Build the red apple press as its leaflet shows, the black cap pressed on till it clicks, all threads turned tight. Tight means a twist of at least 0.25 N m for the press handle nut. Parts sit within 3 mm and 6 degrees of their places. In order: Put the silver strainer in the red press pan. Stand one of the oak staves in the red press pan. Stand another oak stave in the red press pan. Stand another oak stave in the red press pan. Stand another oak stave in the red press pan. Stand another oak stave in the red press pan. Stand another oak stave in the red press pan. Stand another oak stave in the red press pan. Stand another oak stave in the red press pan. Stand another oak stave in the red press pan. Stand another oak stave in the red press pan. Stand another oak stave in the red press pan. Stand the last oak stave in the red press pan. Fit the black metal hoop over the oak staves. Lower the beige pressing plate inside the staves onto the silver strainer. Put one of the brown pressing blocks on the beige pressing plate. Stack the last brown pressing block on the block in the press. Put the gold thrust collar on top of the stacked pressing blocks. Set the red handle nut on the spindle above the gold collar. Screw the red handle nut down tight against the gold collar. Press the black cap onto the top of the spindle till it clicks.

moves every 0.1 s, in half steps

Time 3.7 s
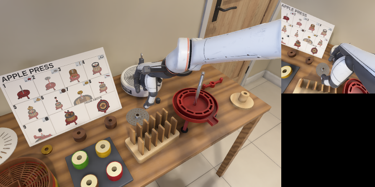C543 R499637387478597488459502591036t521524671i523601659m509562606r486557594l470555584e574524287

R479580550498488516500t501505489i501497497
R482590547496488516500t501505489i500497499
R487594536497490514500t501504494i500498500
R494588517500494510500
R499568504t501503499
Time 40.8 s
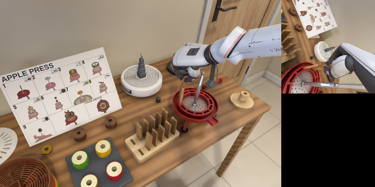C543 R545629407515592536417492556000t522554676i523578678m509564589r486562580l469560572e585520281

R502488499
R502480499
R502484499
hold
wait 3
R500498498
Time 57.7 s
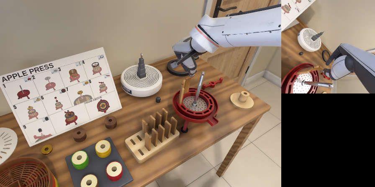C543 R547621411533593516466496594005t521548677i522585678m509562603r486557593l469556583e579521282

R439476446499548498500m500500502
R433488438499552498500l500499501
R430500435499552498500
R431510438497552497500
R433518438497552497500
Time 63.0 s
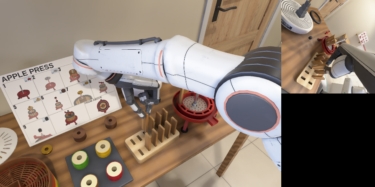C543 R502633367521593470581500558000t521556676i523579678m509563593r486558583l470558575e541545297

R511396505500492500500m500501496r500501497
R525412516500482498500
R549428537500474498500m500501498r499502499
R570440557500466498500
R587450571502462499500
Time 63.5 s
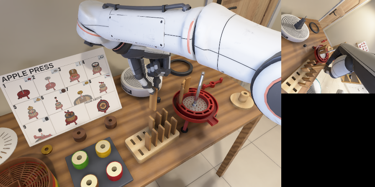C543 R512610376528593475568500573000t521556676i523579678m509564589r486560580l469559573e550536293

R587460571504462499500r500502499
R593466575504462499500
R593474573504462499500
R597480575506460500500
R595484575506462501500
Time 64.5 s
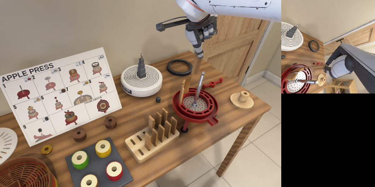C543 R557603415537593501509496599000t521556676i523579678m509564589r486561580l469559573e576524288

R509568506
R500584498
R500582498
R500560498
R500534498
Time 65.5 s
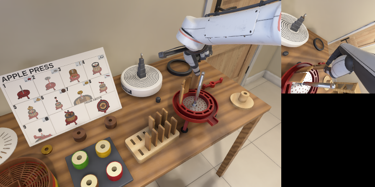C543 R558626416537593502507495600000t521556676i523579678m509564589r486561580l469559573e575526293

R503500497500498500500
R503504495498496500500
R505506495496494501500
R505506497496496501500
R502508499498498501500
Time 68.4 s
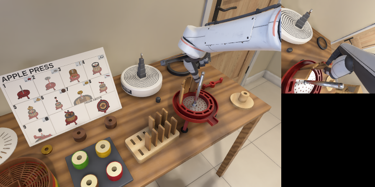C543 R559634415536593501503498600000t521552676i522582678m509564589r486561580l469559573e574527295

Rt501497500m500499502r500499502l500499502
Rt501497500m500501505r500500505l500499504
Rt500498500m500500507r500497508l500498504
R500488500t500498500i500501500m500498511r500498505l502496505
R500466500r500496506l501497505
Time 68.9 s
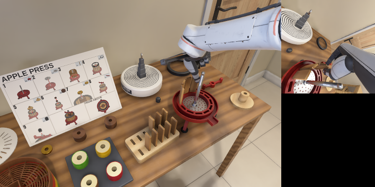C543 R559632416536593501503498600004t522548676i523585678m509562600r486558587l470555578e575527295

R499452496500502500500m500500503r500498505l501499504
R493452488500506500500i499500500m500500503l500500503
R477464478500514500500r500500503l501500503
R456476462498524500500m499500503r500501502
R437488447499532498500m499500502l500501502
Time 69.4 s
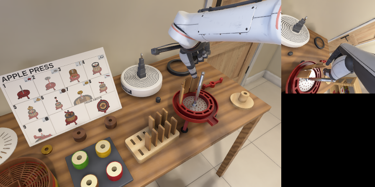C543 R552622409536593496517498599004t522548676i522585678m509562604r486557593l470555584e573526291

R422496433499538498500
R415502425496542499500
R414510425496544499500
R414518425496544499500
R414526423496544499500
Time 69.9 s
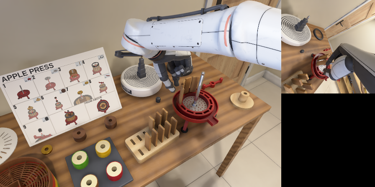C543 R528625389531593482554498584004t522548676i522585678m508562605r486557593l469556584e560531293

R419532426496544499500
R426542432496542501500
R438550443496538501500
R458554461496532501500
R477548476496524501500
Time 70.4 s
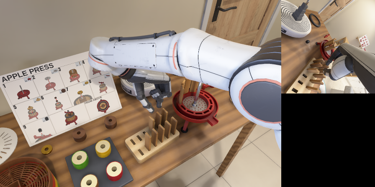C543 R511637374523593471579499561004t522548676i522585678m508562605r486557593l469556584e545543299

R493532488496514501500
R499518496
R502512500
R502508499
R502502499
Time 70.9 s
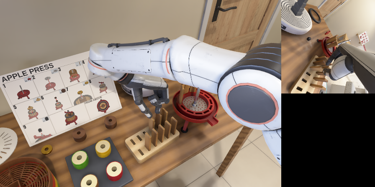C543 R511642373522592469581500558004t522548676i522585678m508562605r486557593l469556584e543547301

hold
R502498499
hold
R499502496502500500500
R494512492
R492520490502500500500
R496524493
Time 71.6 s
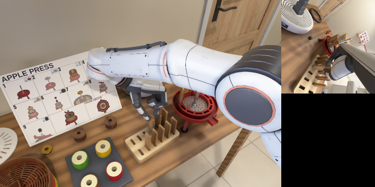C543 R509645372522593470582500558004t522548676i522585678m508562605r486557593l469556584e542547301

R500522498
R502522499
R502516499
R502506499
hold
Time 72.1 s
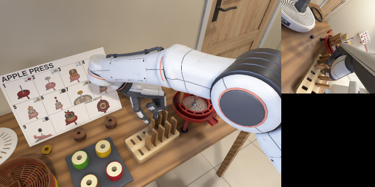C543 R509650372522593470581500558004t522548676i522585678m508562605r486557593l469556584e540549302

hold
Rt500504500i501495500
hold
Ri501495500
Rt499503500i500495500
Rt499503500i500495500
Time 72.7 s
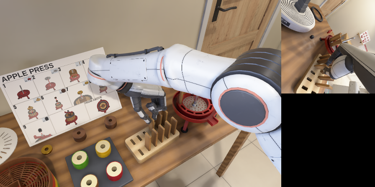C543 R509650372522593470582500558000t521552676i523580679m508562605r486557593l469556584e541549302

Rt500499500i500499499
Rt501506498i501494497m500500499r500500499l501500499
Rt502513496i502488495m501500495r500500496l501501496
Rt502517494i503484494
Rm500500495r500500496l501501496
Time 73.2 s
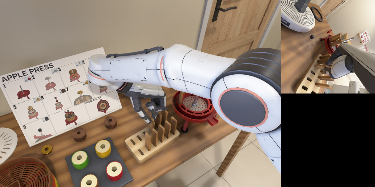C543 R509650372522593470582500558000t522553676i523577678m509562601r486557590l470556581e541549302

R502490499m500500496r500500496l501501497
R500472498m500500496r500500496l501501497
R500450498m500500496r500501496l500501497
R502430499m500500496r500501496l500500497
R502412499m500500496r499501496l500501497
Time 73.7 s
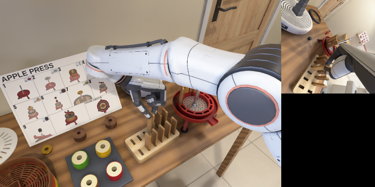C543 R509640372522593470582500558000t521554676i524577678m509562595r486558584l470558576e542546300

R502394499i502484494m500500496r499501496l500501497
R505394505500498500500m500501496l500501497
R509408521500494500500m500501497r500502498l500501498
R521428547498490500500
R537440575499488498500
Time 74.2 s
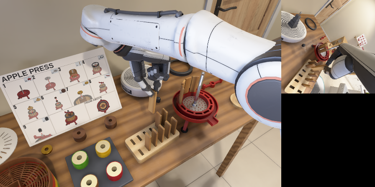C543 R511614377522593472579500561000t521554676i523577678m509564590r486560580l469560572e546542298

R554448592500486498500
R570456593502484499500
R583464589502482499500
R593472581502482500500
R602476571504484501500
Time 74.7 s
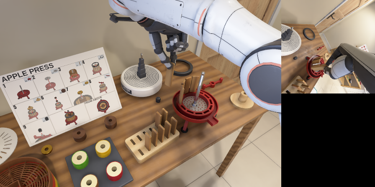C543 R530603402527593475569500572000t521554676i523577678m509564590r486560580l469560572e553543306

R613480559504484499500
R617486543504484499500
R622494532504482499500
R607504518504484499500
R583514506504488499500
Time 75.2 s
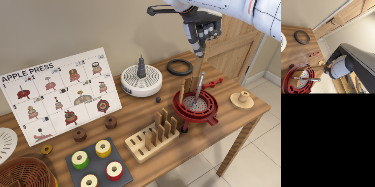C543 R560601414531593480558499582000t521554676i523577678m509564590r486560580l469560572e569533302

R554532499504492499500
R525556498
R509578498
R500588498
R500576498
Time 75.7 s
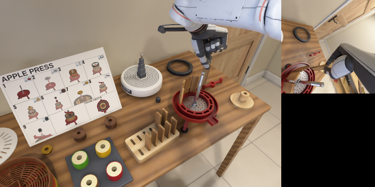C543 R567618414532593482555497584000t521554676i523577678m509564590r486560580l469560572e571532302

R500546498
R501524496
R501512496
R502508499
hold
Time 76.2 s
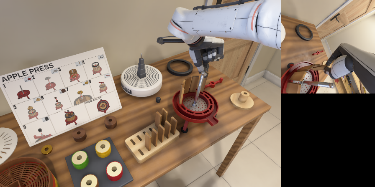C543 R567626414532593483555497584000t521554676i523577678m509564590r486560580l469560572e571533303

hold
hold
hold
R502502499502498499500
R502506499
R503506497502498499500
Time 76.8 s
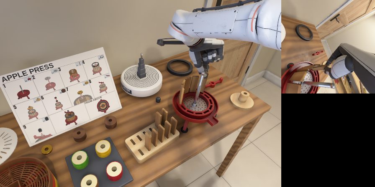C543 R567627414533593484554496584000t521554676i523577678m509564590r486560580l469560572e570533303

R502506499t504515495r499501499
R502508499
R502510499
R502510499
R500508498
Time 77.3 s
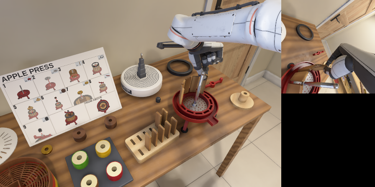C543 R567630414533593485553495584000t522554676i523577678m509564590r485561579l469560572e570534303

R500508498
R502508499
R502510499
R502510499
R502510499
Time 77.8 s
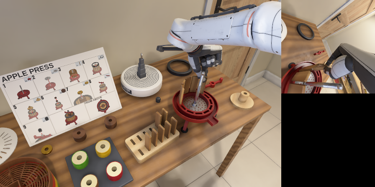C543 R567633414533593485553495584000t522554676i523577678m509564590r485561579l469560572e570534304

R502508499
R500504498
R502498499
R502498499
hold
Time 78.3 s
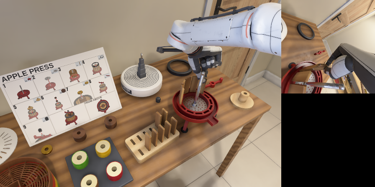C543 R568634414533593485553495584000t521554676i523577678m509564590r485561579l469560572e570535305

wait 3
Rt503514496i502486495
R501498496t501506498i501494498
Rt500499500i500501500
Rt500499500
Rt500499500i500502500
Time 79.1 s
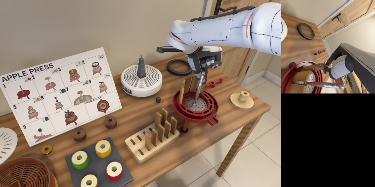C543 R567634414533593485553495584000t521552676i523579678m509564590r485561579l469560572e570534304

Rt500498500
Rt500497500i499503500
hold
Ri499504500m500500503r500499502l501498503
Rm500496506r501499505l500498505
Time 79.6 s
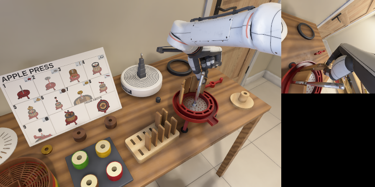C543 R567634414533593485553495584003t521549676i522582678m509563592r486560581l469558574e570534304

Ri500503500m500498509r501496507l500497508
R502482499t500499501m499500505r501498508
R500460498m500500503r499500506l500500504
R494450500m500500503r499500506l501500502
R483454502500502500500m500500503r499500503l501500502
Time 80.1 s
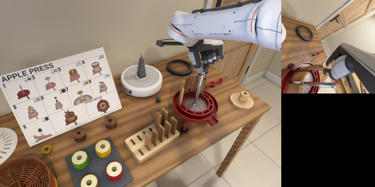C543 R566626414533593485554495584004t521548677i523585678m509561600r486557592l469556582e570533303

R459470500498508500500m500500503r500500503l501500502
R431480497498512500500m500500503r500500502l501500502
R406490487498514500500m500500503
R393496474498516501500m500501503l501499501
R391504457498518501500
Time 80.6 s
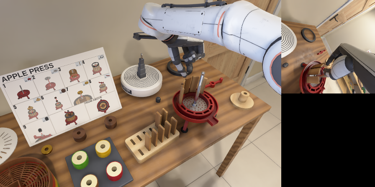C543 R543622410530593480564496577004t521548677i523585678m509562604r486557594l470556584e560540307

R399512442498518501500
R409520428496518501500
R420526416495518503500
R434534409495520503500
R449540405496518501500
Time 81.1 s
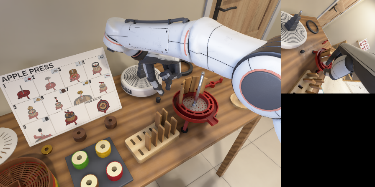C543 R521629389525593474576498565004t521548677i523585678m509562605r486557594l470556584e549545305

R468548420498516501500
R483552436497514503500
R497540464495508503500
R502528484498504501500
R501516496
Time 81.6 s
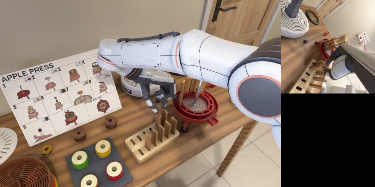C543 R517640377522593470581499558004t521548677i523585678m509562605r486557594l470556584e546544302

R502512499
R502506499
hold
R502498499500502500500
hold
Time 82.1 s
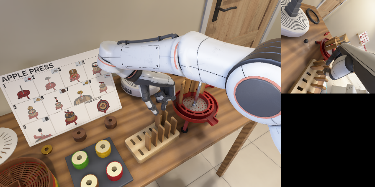C543 R517642377522593470582499557004t521548677i523585678m509562605r486557594l470556584e546545302

hold
R500508498
R497520497
R499524498
R500520498
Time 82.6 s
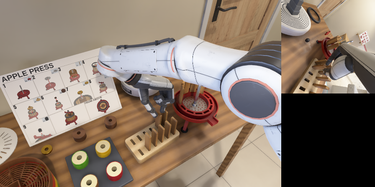C543 R516646377522593470582499557004t521548677i523585678m509562605r486557594l470556584e544547303

R502520499500500502500
R502518499
R502510499
hold
hold
Rt501504500i500499501
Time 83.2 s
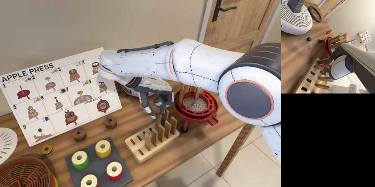C543 R516650377521593469582500557004t521548677i523585678m509562605r486557594l470556584e544548304

Rt501506500i500497501
Rt500506500i500495500
Rt500505500i501493500
Rt500505500i501493500
Rt500504499i500496499r500500499
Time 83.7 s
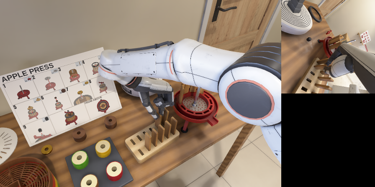C543 R516650377521593469582500557000t521554678i523580680m509562605r486557594l470556584e544548304

Rt501510496i501490496m500500497r500500496l500500498
Rt502517493i503485493m500499495l501500496
R502496499t502517493i503483493r500500496
R502480499t502518494i503482493m500500495r500500496l501501496
R502458499m500500495r500500496l501501496
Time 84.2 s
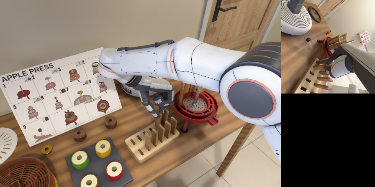C543 R516647377521593469582500557000t521556676i523579678m509562599r486557588l470556579e544547304

R503436497r500501496
R502418500m500500496r500501496l500501497
R504400507m500500496r500501496l500501497
R512388519500502498500
R526392544500506498500m500501496r499501497l500501497
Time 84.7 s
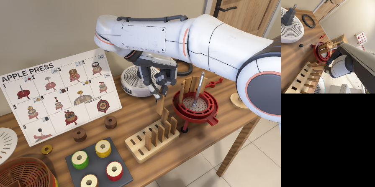C543 R517622380521593470583499556000t521556676i523579678m509562593r486558583l470558574e548542301

R541406566500506498500
R560422581500506498500m500501497r500502498l500501498
R573440578500506498500
R589452574500506498500m500501499r500502499
R603460567500506498500
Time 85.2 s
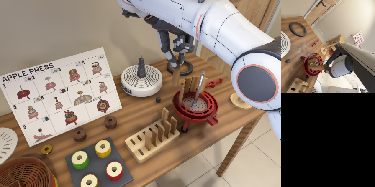C543 R536603401520593469586498551000t521556676i523579678m510564589r486560580l469559572e552549312

R615472553502506499500
R620482538503506497500
R625492521503504497500
R616502506502504499500
R592510494502504499500
